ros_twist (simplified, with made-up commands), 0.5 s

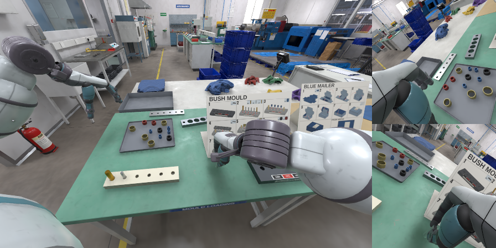R 537 43 959, 1 0 -100, 86 50 1, 0, tips 22 44 153, 25 71 155, 9 55 79. L 497 568 1081, 0 0 -100, -100 0 0, 119, tips 21 14 152, 30 -130 154, 6 -130 154. Base. Head 26 39. Camera 222 37 1374, 70 33 -64, 43 -90 0

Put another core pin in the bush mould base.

right_twist: {linear: {x: 0.115, y: -0.203, z: -0.004}, angular: {x: 0.00, y: 0.00, z: 0.00}}
right_gripper: {position: 0.000}
right_thumb: {thumb_x: 0.000, thumb_y: 0.000, thumb_z: 0.000}
right_index: {index_x: 0.000, index_y: 0.000, index_z: 0.000}
right_middle: {middle_x: 0.000, middle_y: 0.000, middle_z: 0.000}
left_twist: {linear: {x: 0.000, y: 0.000, z: 0.000}, angular: {x: 0.00, y: 0.00, z: 0.00}}
left_gripper: {position: 0.119}
left_thumb: {thumb_x: 0.000, thumb_y: 0.000, thumb_z: 0.000}
left_index: {index_x: 0.000, index_y: 0.000, index_z: 0.000}
left_middle: {middle_x: 0.000, middle_y: 0.000, middle_z: 0.000}
cmd_vel: {linear: {x: 0.000, y: 0.000}, angular: {z: 0.000}}
head: {pan: 0.00, tilt: 0.00}
